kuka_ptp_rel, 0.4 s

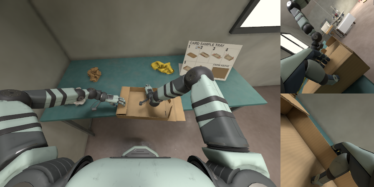R joints 102 2 29 96 16 53 -14, 579 -48 832, 40 7 -91, 90 14 41, 81, tips 12 -8 103, 18 88 104, 3 84 106, -11 84 102. L joints 101 50 38 97 -5 -40 -116, 438 142 870, 0 -39 -92, 3 92 -39, 46, tips 13 -10 105, 18 -68 105, 3 -68 105, -10 -63 103. Torso joints 743. Base. Head 0 55. Camera 122 2 1466, 57 0 -82, 0 -100 0

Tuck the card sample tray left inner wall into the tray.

R: PTP_REL {A1 -0.11, A2 -0.39, A3 -1.37, A4 2.00, A5 -1.95, A6 4.13, A7 0.08}
R: GRIP(74.8)
R: SET_thumb({thumb_x 1.2, thumb_y 1.6, thumb_z -0.1})
R: SET_index({index_x -0.7, index_y -3.8, index_z -0.2})
L: PTP_REL {A1 0.15, A2 0.12, A3 -0.09, A4 0.27, A5 0.06, A6 0.14, A7 -0.09}
L: GRIP(44.0)
